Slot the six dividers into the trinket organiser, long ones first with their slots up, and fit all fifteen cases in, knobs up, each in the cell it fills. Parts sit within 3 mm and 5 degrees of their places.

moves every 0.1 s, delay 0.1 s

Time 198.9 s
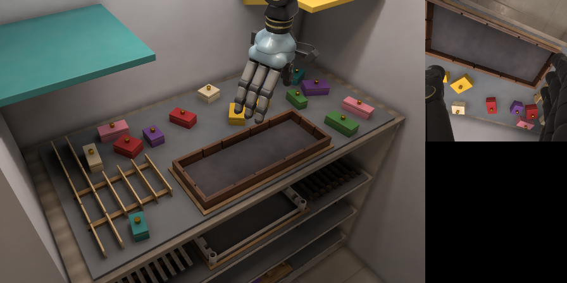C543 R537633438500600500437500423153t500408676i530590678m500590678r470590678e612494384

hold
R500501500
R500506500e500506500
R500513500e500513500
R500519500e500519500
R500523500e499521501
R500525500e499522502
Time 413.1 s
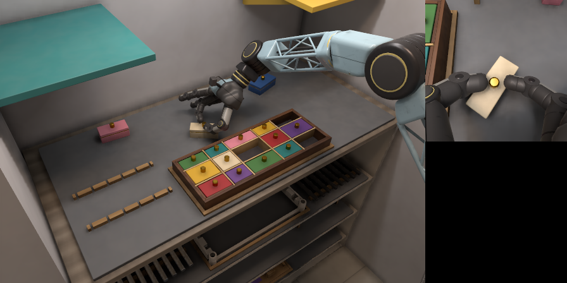C543 R493687473436570467453499588025t500475656i530626655m500523660r470626656e598595408

R500501499t500492503i500499501m500505500
R500495499501500498500t500496503m500505501
R499489499504499493500t500501501m500501500
R497486498509498486500t500508498i500497503m500494498r500499501
R497487498512498480500t500513496i500493506m500486495r500495504
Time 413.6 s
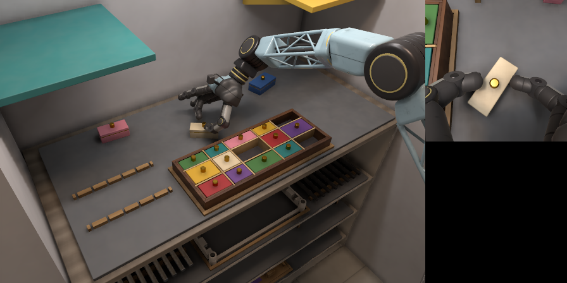C543 R493684473442575469452499588037t500470658i530625657m500530660r470625657e596594406

R497488498514498476500t500502500i500501500m500500501r500500499
R498489500515498475500i500502498m500501502r500502498e463501469
R499490500516498475500t500498500i500502498m500499501r500502498e462506471
R500494500516498475500t500497501i500501499m500501501r500502499e463510474
R502498501515498475500t500499500i500501499m500500501
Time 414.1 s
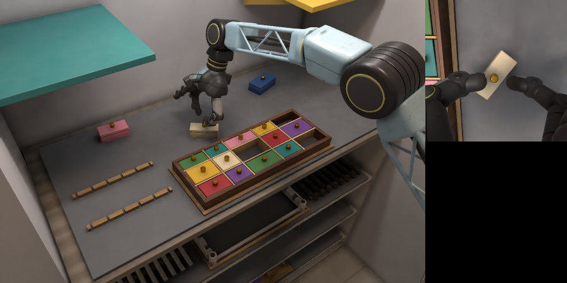C543 R493679473480597490448498586025t500475657i530623658m500523659r470624657e580594392

R501501501514498477500
R500503500512499482500
R499503499509499487500
R500502499505499493500
hold
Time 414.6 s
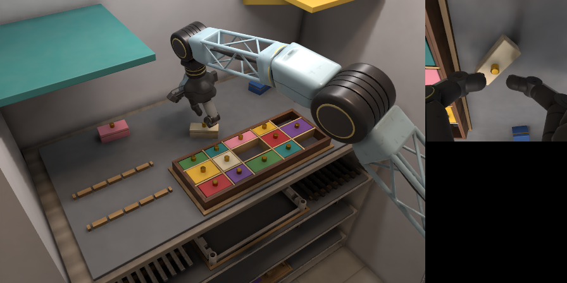C543 R494680473511599509446498584027t500474658i530624657m500524660r470625657e565600383

hold
hold
hold
R501510501t500501500m500499500
R501519501t500504500m500496500
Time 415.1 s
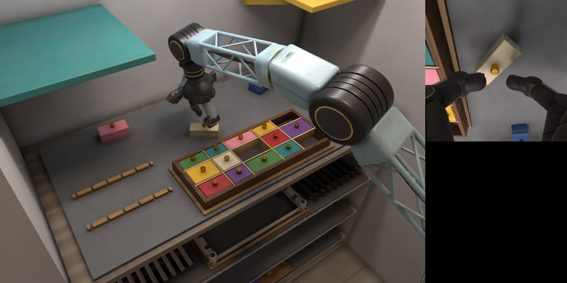C543 R494681474512599510446498584027t500474658i530624657m500524660r470625657e564601382

R501520500t500505500m500495500
R501513500m500495500
R501507500t500503500m500495500
R500503500t500503500m500495500
Rm500495500
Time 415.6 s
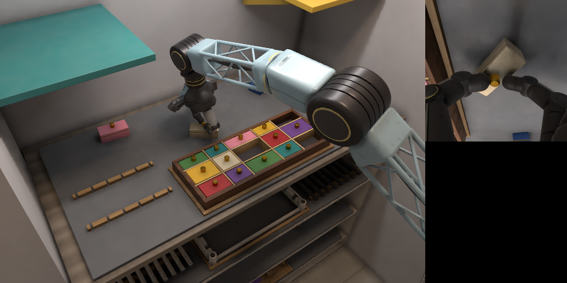C543 R495688474512599510446498584016t500479657i530624657m500518660r470625657e563602382

Rt500498500m500495500
Rm500499500
Rt500503499i500498502m500494497r500498501
Rt500508496i500494505m500488493r500495504
Rt500512495i500493506m500483490r500493506
R500499500i500492506r500492506
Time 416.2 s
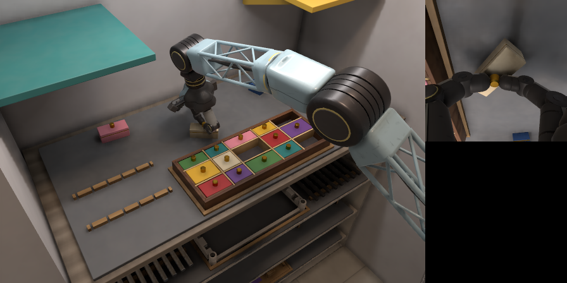C543 R494688474512599510446498584010t500480656i530621660m500513659r470621659e563602382

R501489500500498500500t500511495i500492506m500483491r500492506
R503477500501496500500i500492506r500492506
R513466501502493501500i500492505r500492505
R525462502503490501500i500492505r500492505
R539467504503488502500i500492505m500483490r500492505
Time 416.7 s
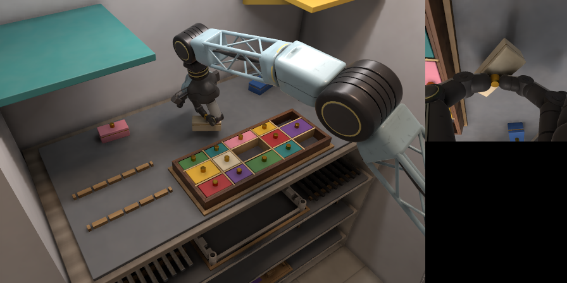C543 R498678474511599513439496579009t500481657i530609668m500513659r470609669e566597381

R547477505503488502500i500492505r500492505
R552487506503488502500i500492505r500492505
R554493506503488502500i500492504r500493503
R554497506503487502500
R555499506503487502500
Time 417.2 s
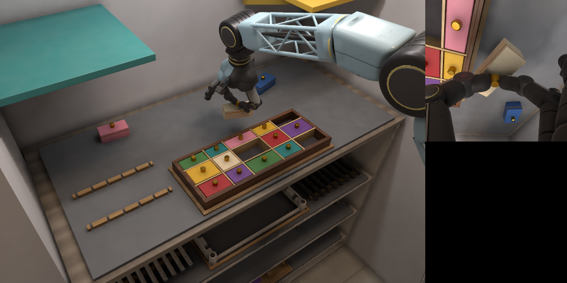C543 R524669477503598521423489563009t500481657i530598675m500513659r470598675e587577373

R554500505503488502500i500498501r500498501
R554501506502488502500
R553503506502488502500
R550507506502489503500
R537511504502491502500
